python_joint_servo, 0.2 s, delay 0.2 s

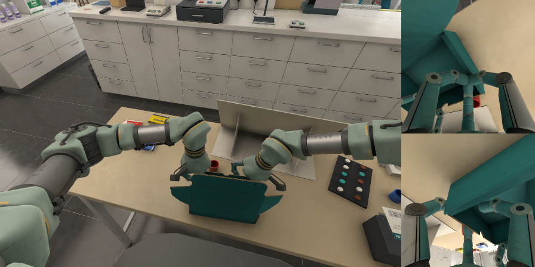R joints 88 20 -124 93 -104 46 119, 497 -43 44, 6 28 -96, -53 82 21, 44, tips 0 -31 132, 26 15 133, -26 15 133. L joints 62 30 -78 102 -145 111 126, 445 113 69, -8 -5 -100, -6 100 -5, 0, tips 0 7 131, 6 -3 131, -5 -2 131. Torso joints 482. Base. Camera 103 19 670, 68 16 -71, 23 -97 0
right.servo_j([1.544, 0.354, -2.165, 1.624, -1.815, 0.796, 2.083])
right.gripper.move(0.044)
right.move_thumb(0.000, -0.031, 0.132)
right.move_index(0.026, 0.015, 0.133)
right.move_middle(-0.026, 0.015, 0.133)
left.servo_j([1.080, 0.527, -1.360, 1.786, -2.534, 1.939, 2.204])
left.gripper.move(0.000)
left.move_thumb(0.000, 0.007, 0.131)
left.move_index(0.006, -0.003, 0.131)
left.move_middle(-0.005, -0.002, 0.131)
torso.move(0.482)
base.move(0.000, 0.000, 0.000)

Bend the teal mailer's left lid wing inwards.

right.servo_j([1.589, 0.361, -2.140, 1.616, -1.749, 0.845, 2.012])
right.move_thumb(0.000, -0.030, 0.133)
left.servo_j([1.057, 0.526, -1.362, 1.765, -2.534, 1.918, 2.196])
left.gripper.move(0.010)
left.move_thumb(0.000, -0.007, 0.121)
left.move_index(-0.012, 0.008, 0.114)
left.move_middle(0.015, 0.008, 0.113)
